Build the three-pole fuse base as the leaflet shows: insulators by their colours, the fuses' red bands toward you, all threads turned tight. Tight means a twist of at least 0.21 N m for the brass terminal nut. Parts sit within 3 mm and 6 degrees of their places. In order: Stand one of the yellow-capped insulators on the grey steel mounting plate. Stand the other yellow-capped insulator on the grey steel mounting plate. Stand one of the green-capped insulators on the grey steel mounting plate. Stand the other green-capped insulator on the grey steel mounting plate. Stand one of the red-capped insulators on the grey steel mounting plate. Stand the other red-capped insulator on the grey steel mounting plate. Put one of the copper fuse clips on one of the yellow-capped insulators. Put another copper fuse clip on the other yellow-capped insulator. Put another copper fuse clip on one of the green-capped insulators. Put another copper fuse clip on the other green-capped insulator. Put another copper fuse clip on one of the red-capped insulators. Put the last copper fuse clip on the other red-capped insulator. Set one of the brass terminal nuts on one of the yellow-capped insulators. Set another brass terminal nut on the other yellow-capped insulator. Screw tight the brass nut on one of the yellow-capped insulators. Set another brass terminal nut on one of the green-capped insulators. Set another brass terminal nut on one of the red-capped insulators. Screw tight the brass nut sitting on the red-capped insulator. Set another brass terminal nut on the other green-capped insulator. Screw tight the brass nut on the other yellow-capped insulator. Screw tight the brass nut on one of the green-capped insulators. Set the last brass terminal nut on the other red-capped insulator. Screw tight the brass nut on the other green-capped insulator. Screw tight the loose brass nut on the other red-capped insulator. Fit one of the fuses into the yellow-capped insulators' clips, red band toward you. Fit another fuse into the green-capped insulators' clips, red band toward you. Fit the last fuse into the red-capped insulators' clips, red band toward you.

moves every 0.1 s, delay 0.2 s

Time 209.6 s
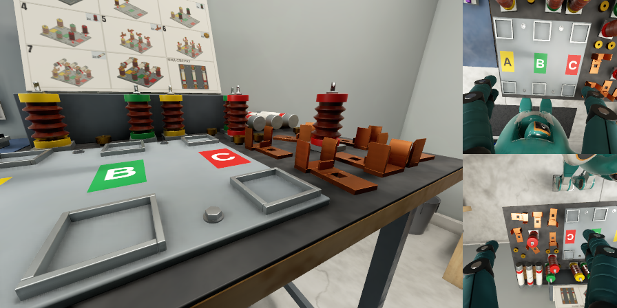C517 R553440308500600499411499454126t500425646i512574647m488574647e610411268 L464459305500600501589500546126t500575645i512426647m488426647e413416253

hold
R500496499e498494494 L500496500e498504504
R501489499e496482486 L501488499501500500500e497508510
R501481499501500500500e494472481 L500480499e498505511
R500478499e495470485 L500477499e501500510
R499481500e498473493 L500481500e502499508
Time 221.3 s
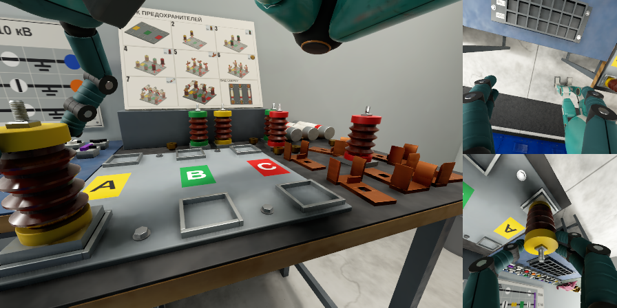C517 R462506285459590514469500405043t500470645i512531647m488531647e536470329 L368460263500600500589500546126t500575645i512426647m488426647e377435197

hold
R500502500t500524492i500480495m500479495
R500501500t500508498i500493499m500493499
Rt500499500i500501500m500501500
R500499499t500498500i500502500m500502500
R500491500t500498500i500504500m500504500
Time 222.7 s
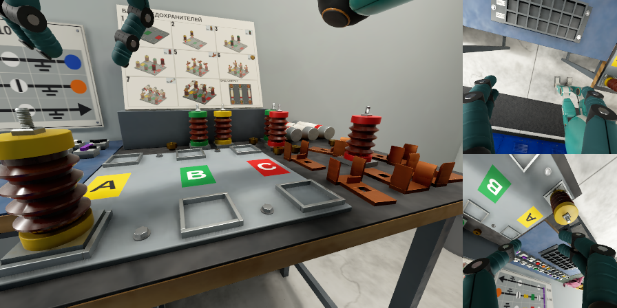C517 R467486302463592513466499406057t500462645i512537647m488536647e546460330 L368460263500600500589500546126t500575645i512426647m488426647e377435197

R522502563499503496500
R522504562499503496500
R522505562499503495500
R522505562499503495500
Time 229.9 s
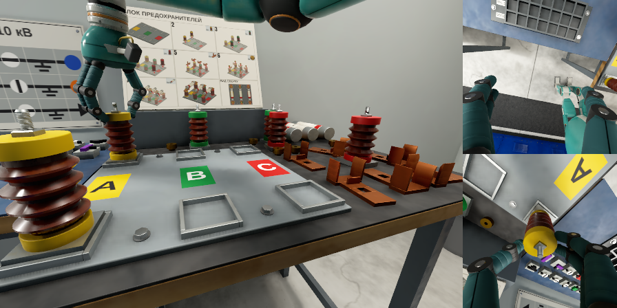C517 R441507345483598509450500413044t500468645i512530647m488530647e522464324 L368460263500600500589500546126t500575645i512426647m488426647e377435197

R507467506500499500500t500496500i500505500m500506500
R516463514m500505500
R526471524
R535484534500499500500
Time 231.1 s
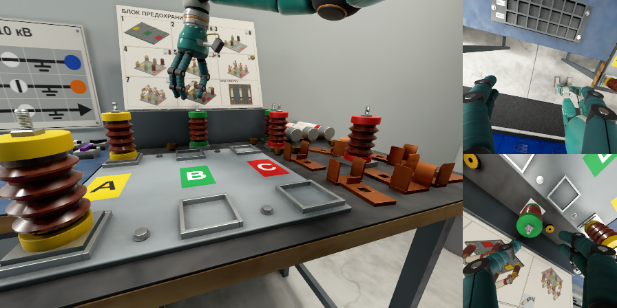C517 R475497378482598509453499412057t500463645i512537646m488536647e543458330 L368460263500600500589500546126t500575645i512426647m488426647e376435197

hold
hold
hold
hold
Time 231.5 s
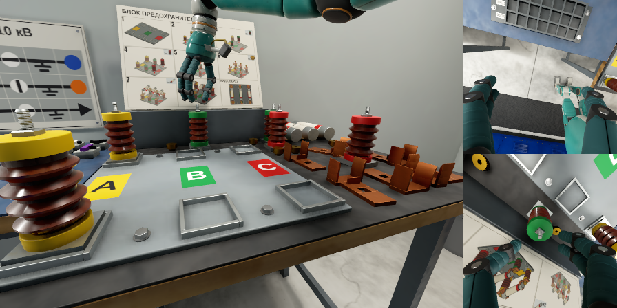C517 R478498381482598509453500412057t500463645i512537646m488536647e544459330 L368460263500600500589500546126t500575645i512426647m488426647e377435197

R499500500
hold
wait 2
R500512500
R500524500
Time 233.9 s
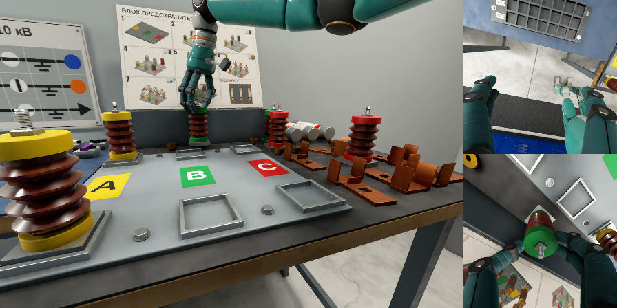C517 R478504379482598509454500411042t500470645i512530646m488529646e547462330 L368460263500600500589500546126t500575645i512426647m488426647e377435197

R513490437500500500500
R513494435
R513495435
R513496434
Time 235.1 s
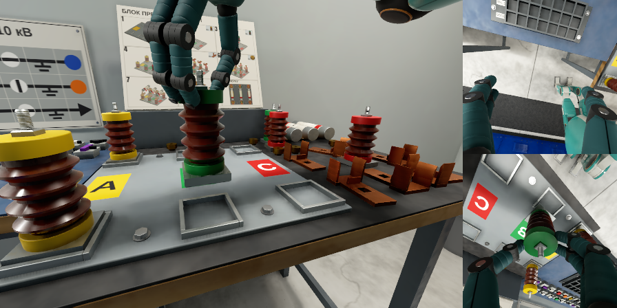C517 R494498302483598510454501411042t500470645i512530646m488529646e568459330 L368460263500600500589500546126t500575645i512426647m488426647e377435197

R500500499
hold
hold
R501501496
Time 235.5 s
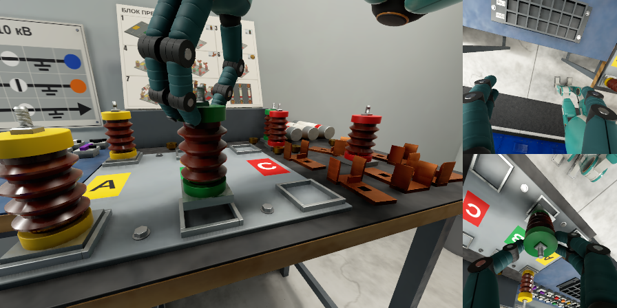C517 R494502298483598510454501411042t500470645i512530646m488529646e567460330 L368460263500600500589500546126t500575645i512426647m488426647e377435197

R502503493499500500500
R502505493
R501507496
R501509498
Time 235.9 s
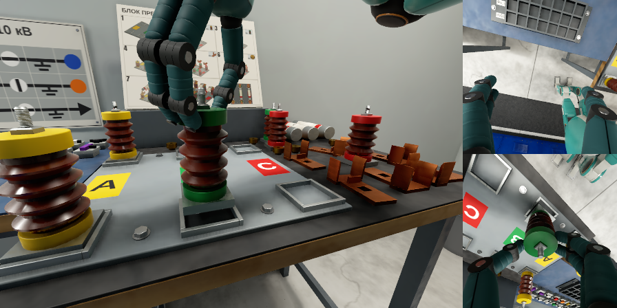C517 R495503297483598509454500411042t500470645i512530646m488529646e566460330 L368460263500600500589500546126t500575645i512426647m488426647e377435197

R500508500
R500504500
hold
R500501499
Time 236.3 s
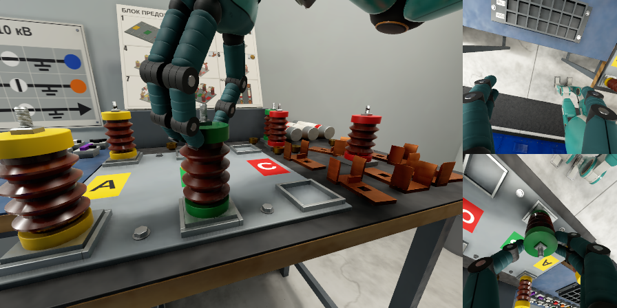C517 R495507296483598509454500411042t500470645i512530646m488529646e567463330 L368460263500600500589500546126t500575645i512426647m488426647e377435197

hold
R500502500t500524492i500481495m500481495
Rt500508498i500493499m500493499
R500501499t500499500i500501500m500501500
Rt500498500i500502500m500502500
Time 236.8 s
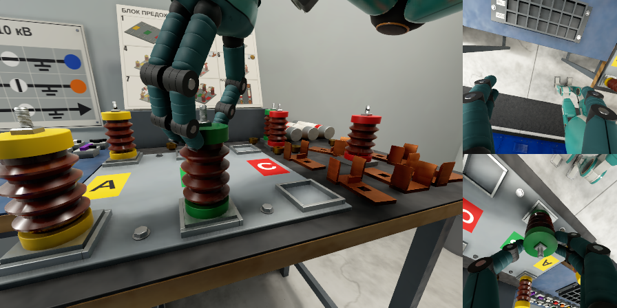C517 R495507296483598509454500411043t500470645i512530646m488529646e567463330 L368460263500600500589500546126t500575645i512426647m488426647e376435197

R500499500t500498500i500504500m500504500
R500490500t500497500i500505500m500504500
R501479501500501500500t500497500m500505500
R504467508500504500500t500496500i500504500m500504500
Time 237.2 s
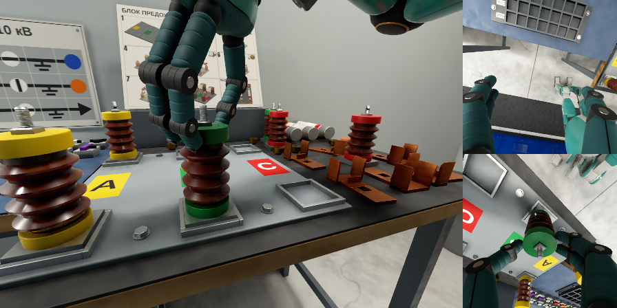C517 R495506296483598508454500411049t500466645i512532646m488532646e567463330 L368460263500600500589500546126t500575645i512426647m488426647e377435197

R507461517500507500500m500503500
R513465531500509499500m500502500
R518476544500510499500
R522486555500512500500
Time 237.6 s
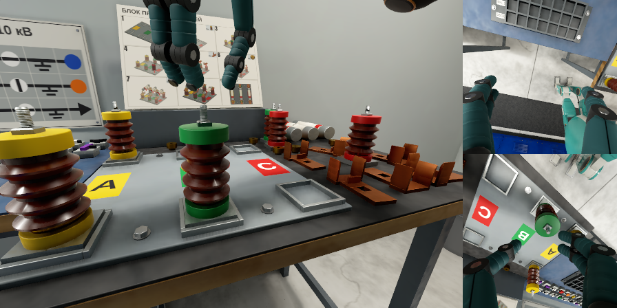C517 R497492301483598510448500415056t500462645i512536646m488536646e569456329 L368460263500600500589500546126t500575645i512426647m488426647e377435197

R524495561500513500500t500500501
R525503562500514499500
R525507562500515499500
R524509561501515500500e518500492
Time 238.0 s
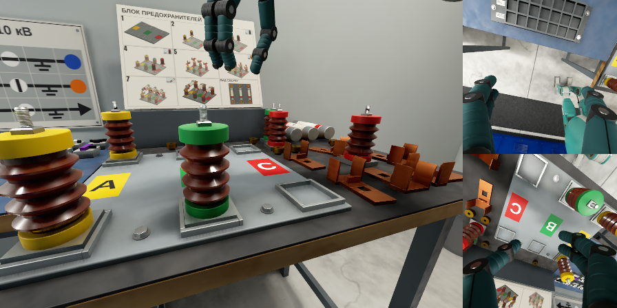C517 R507487326486598512433499426057t500462645i512536646m488537646e583454325 L368460263500600500589500546126t500575645i512426647m488426647e376435197

R524510562501515500500e511502495
R524511561501515500500e506506498
R524512562501515500500e500507501
R523510562502514500500e495506503
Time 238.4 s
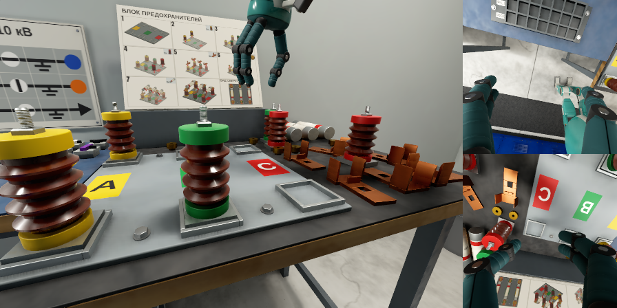C517 R517491353489598514418500443057t500462646i512536646m488537646e591455322 L368460263500600500589500546126t500575645i512426647m488426647e376435197

R523510562502513500500e490505505
R523511560502512500500
R521510556501511501500
R515507543501507501500
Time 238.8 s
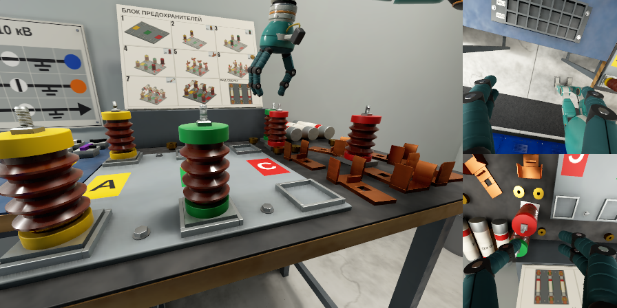C517 R528495381492598518408500461057t500462646i512536646m488537646e588457324 L368460263500600500589500546126t500575645i512426647m488426647e376435197

R508505528502504500500
R503502513
hold
hold
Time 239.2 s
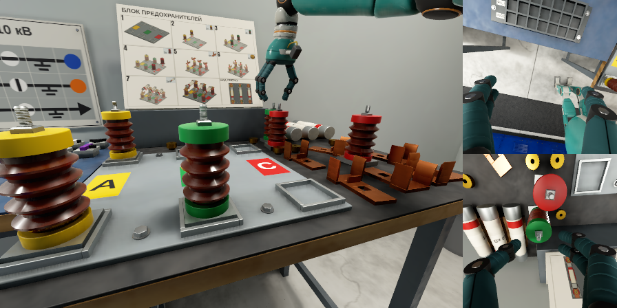C517 R535498397493598519405499470057t500462646i512536646m488537646e581459327 L368460263500600500589500546126t500575645i512426647m488426647e377435197

hold
R499512501
R499523501500500499500
R499525500
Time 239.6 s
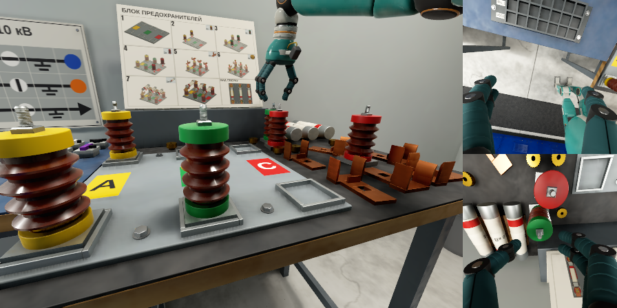C517 R534498397493598520405500470057t500462646i512536646m488537646e580459327 L368460263500600500589500546126t500575645i512426647m488426647e377435197

R499520500t500504500i500496500m500496500
R500512500t500505500i500495500m500495500
R500504500t500505500
Rt500505500i500495500m500495500
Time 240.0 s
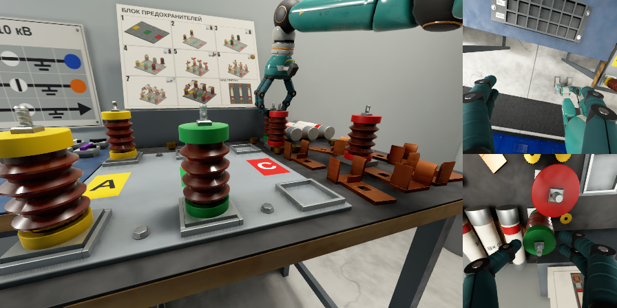C517 R534508398494598520405501470055t500464646i512535646m488535646e581463327 L368460263500600500589500546126t500575645i512426647m488426647e377435197

Rt500500499i500496500m500495500
Ri500495500m500495500
Rt500499500i500501500m500499500
Rt500514497i500493498m500493498
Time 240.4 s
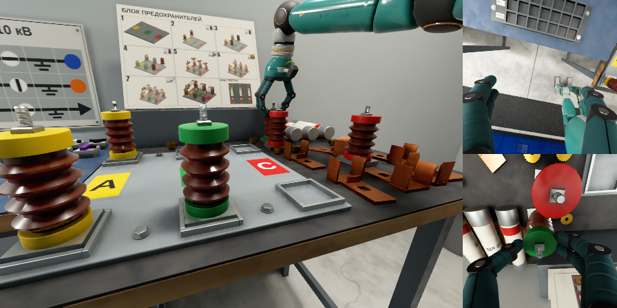C517 R534508398494598520405500470047t500466646i512531646m488530647e582463327 L368460263500600500589500546126t500575645i512426647m488426647e376435197

R500500500t500527493i500484496m500484496
R500499500t500535487i500476493m500477493
R499491500i500476493m500477493
R495482499i500474492m500475492
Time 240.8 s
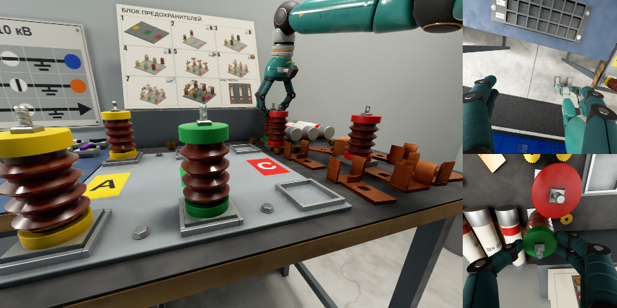C517 R534508398494598520405501470044t500468645i512529646m488529646e581463327 L368460263500600500589500546126t500575645i512426647m488426647e376435197

R481475495501499500500
R466473488501497499500
R453482480501494499500
R447493472501493499500
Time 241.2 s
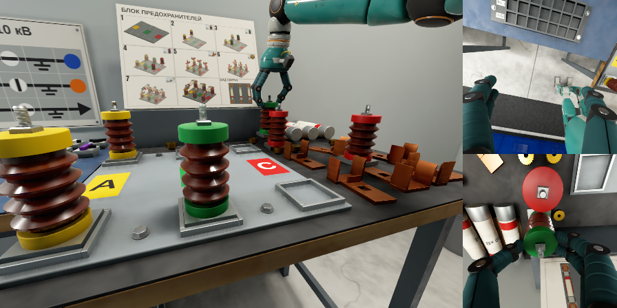C517 R529501396494598520405501469043t500470645i512530646m488529646e579461328 L368460263500600500589500546126t500575645i512426647m488426647e376435197

R447499465500495499500
R448497461
R449499460500501500500
R448501459499503501500
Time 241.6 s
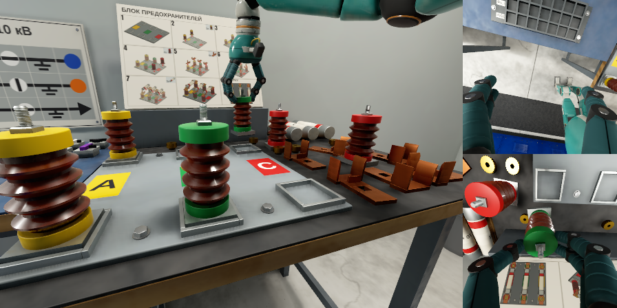C517 R506499383494598520408503461043t500470645i512530646m488529646e570460330 L368460263500600500589500546126t500575645i512426647m488426647e377435197

R450501460499506501500
R454501462499508501500
R466503471499506501500
R478504482
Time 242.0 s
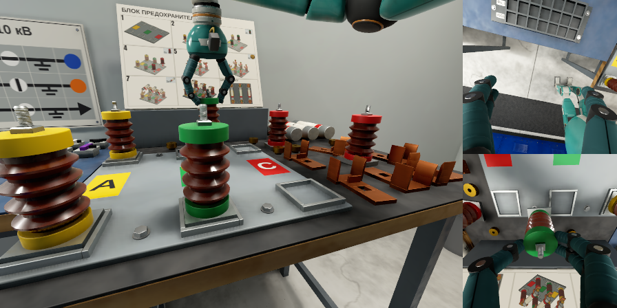C517 R484500365495598520405502467043t500470645i512530646m488529646e557462331 L368460263500600500589500546126t500575645i512426647m488426647e377435197

R491502492
hold
hold
hold
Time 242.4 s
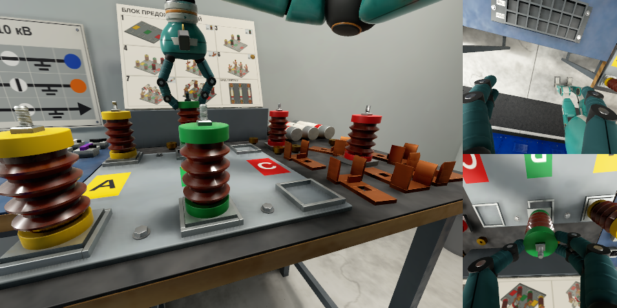C517 R476501358495598519404501471043t500470645i512530646m488529646e549463331 L368460263500600500589500546126t500575645i512426647m488426647e377435197

R499501496500500501500
R498504493500499501500
R499507494
R499507497
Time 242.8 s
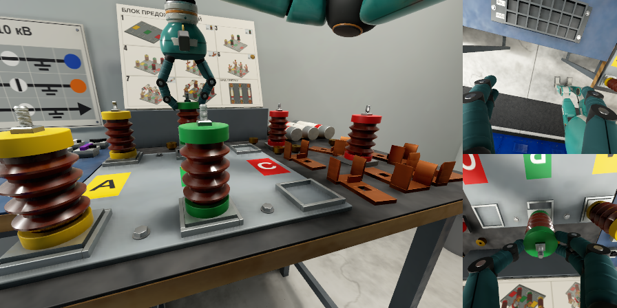C517 R476502357494598519404500471043t500470645i512530646m488529646e549463331 L368460263500600500589500546126t500575645i512426647m488426647e377435197

R500508499
R500508499
R500505500
hold
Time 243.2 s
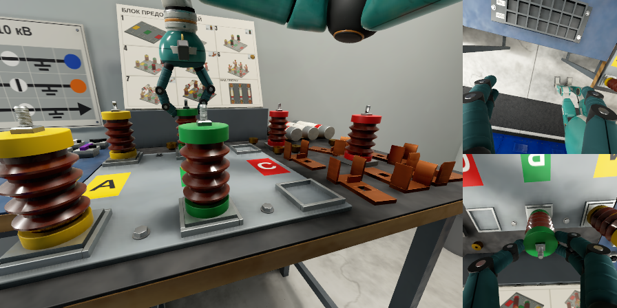C517 R476506356494598519405500470043t500469645i512530646m488529646e550466331 L368460263500600500589500546126t500575645i512426647m488426647e377435197

hold
R500503500t500524492i500480494m500480494
R500502500t500508498i500493499m500493499
Rt500499500i500501500m500501500
R499500500t500498500i500502500m500502500
R500492500t500498500i500504500m500504500
R502481500499499500500t500501500i500501500m500501500
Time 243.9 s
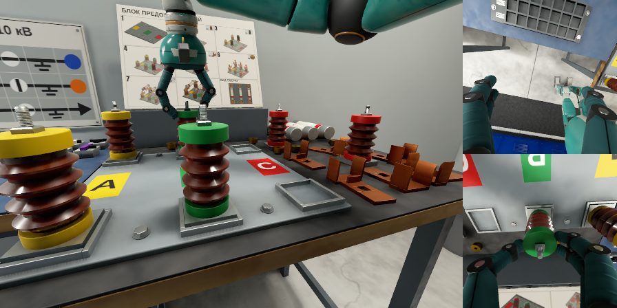C517 R476507356494598519405500470045t500467645i512530646m488529646e550466331 L368460263500600500589500546126t500575645i512426647m488426647e376435197

R513470498499498500500t500496500i500505500m500506500
R527467497499498499500e523475499
R545475496498497498500e541475497
R558485495496496498500e554486494
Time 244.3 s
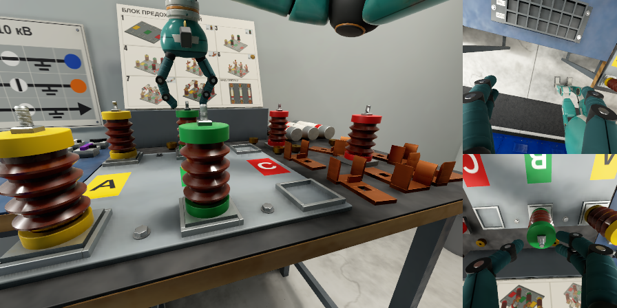C517 R478499356494598518405500469049t500466645i512533646m488532646e552462331 L368460263500600500589500546126t500575645i512426647m488426647e377435197

R565496494496495498500e560495490
R566502494496495498500
R566505494495495498500
R566505494495494498500
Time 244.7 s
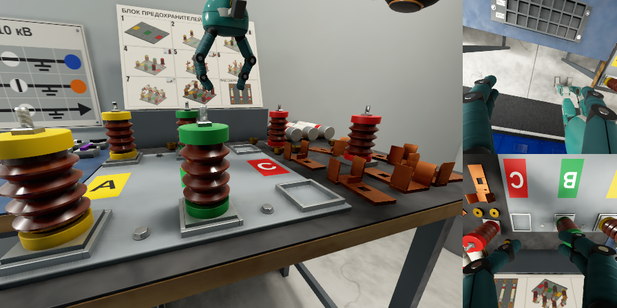C517 R501492354495599514407501463057t500462645i512536646m488536646e573455329 L368460263500600500589500546126t500575645i512426647m488426647e377435197

R566506494496494497500
R565506494496495497500
R566506494496495498500
R566506494496495498500
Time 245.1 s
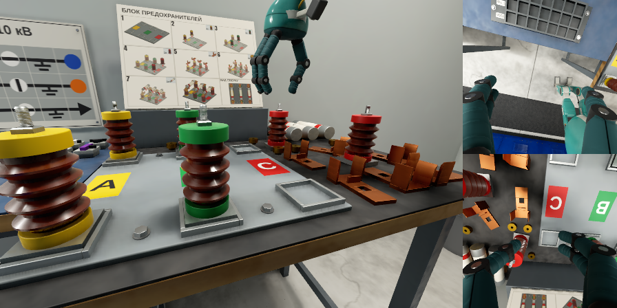C517 R530494351497600508410501455057t500462645i512536646m488537646e598453318 L368460263500600500589500546126t500575645i512426647m488426647e376435197

R564505494496496498500
R559505494497496499500
R545504495498497499500
R529502497
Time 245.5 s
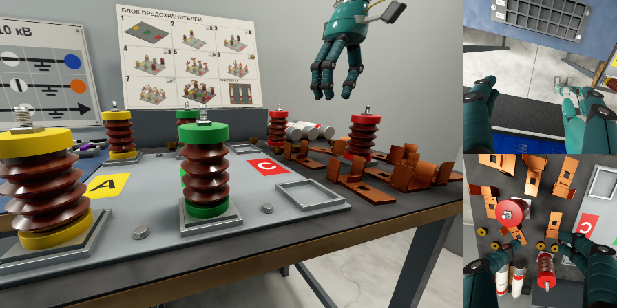C517 R559497348499600502414500449057t500462645i512536646m488537646e616444299 L368460263500600500589500546126t500575645i512426647m488426647e376435197

R514501499499499499500
hold
hold
hold
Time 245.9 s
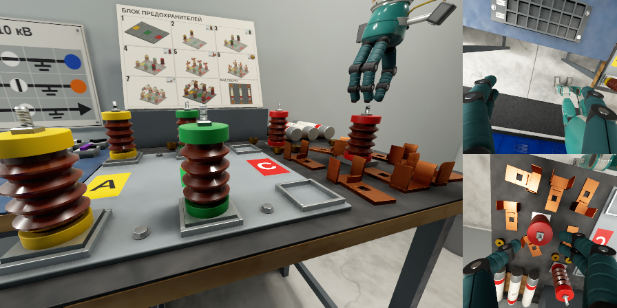C517 R573498347500600500415500447057t500462645i512536646m488537646e621438289 L368460263500600500589500546126t500575645i512426647m488426647e377435197

R499512501
R499523501
R499525501
R499519501t500504500i500496500m500496500
